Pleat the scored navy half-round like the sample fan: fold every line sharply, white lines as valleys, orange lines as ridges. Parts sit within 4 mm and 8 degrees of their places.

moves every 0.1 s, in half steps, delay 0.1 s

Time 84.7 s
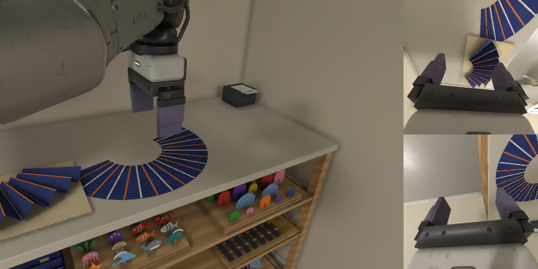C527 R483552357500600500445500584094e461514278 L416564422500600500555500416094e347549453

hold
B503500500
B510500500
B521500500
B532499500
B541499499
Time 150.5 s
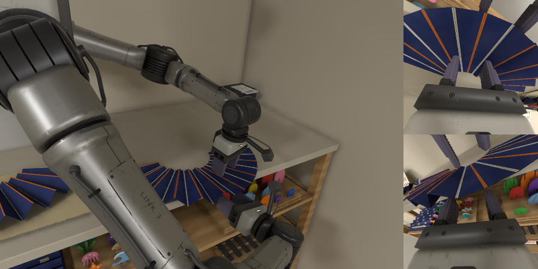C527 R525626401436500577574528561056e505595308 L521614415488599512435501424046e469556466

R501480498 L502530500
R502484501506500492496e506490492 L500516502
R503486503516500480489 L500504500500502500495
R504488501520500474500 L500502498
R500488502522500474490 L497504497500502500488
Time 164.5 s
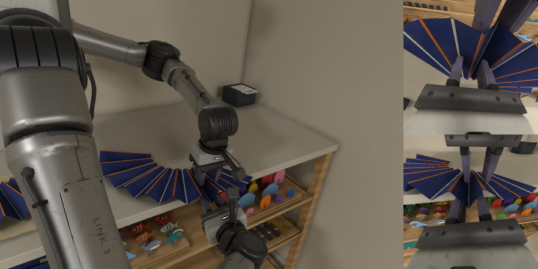C527 R511621392461500592591483539030e487594285 L509615406492599515412500453036e470553466

R500538502489498530512 L511476510500490500505
R516532513488490526500 L516480516500482500500e503484505
R532520523488480519510 L527488524500474500504
R544508526488474517500 L533490527500470500500
R544502526488472517500 L532496527500470500500
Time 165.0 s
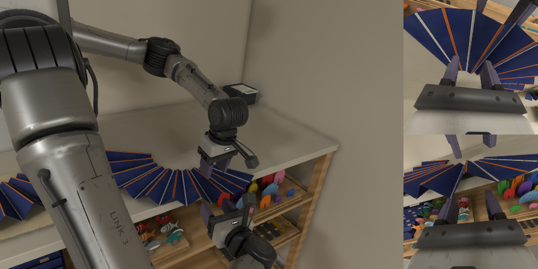C527 R516629395452500587587509548056e493596292 L514611410489599513421500439046e470550467

R541498525488474517500 L529502526500470500500
R537496524488476517500 L527506524502472500500
R522496515492484510500 L516504515501484498500
R507498504 L505502503500494498500
L500500498
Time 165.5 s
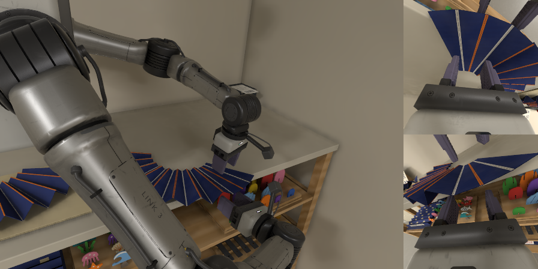C527 R525628401435500576573525563056e506596309 L521611416487599511436501423046e470551467

hold
hold
hold
R498488499497502505500 L497520497500502500500
R495476495494504510497 L495538495500504502500
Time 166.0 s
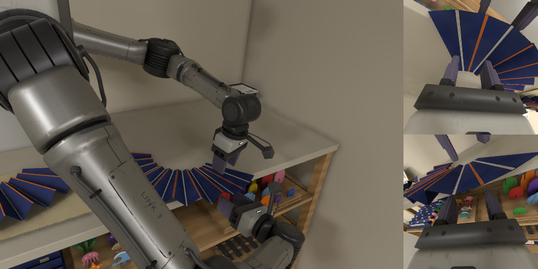C527 R525628401435500576574525563056e506595309 L521611416487599511436501423046e470551468

R495474495494502508500 L495540495
R497480497 L498530499
R500484502506500492500 L500516502
R503488503516500482486 L500506502500502500495
R505488503523500476500 L498502499
